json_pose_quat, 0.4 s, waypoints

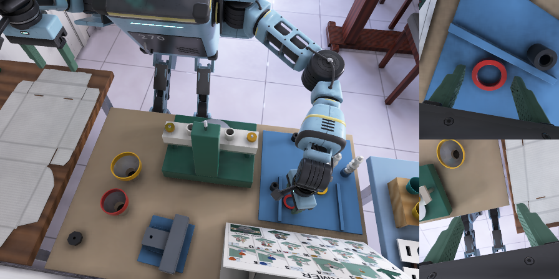R 458 -163 406, 0 1 -100, -1 -100 -1, 73. L 585 491 31, 0 0 -100, -97 -25 0, 63. Base. Camera 887 277 871, -50 -8 -86, -14 99 -1
{"right": {"position": [0.458, -0.163, 0.406], "rotation": [0.004, -1.000, 0.003, -0.002], "gripper": 0.073}, "left": {"position": [0.585, 0.491, 0.031], "rotation": [0.001, -0.792, 0.611, -0.002], "gripper": 0.063}, "base": [0.000, 0.000, 0.000]}

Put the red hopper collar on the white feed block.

{"right": {"position": [0.458, -0.163, 0.405]}, "left": {"position": [0.584, 0.491, 0.019]}}
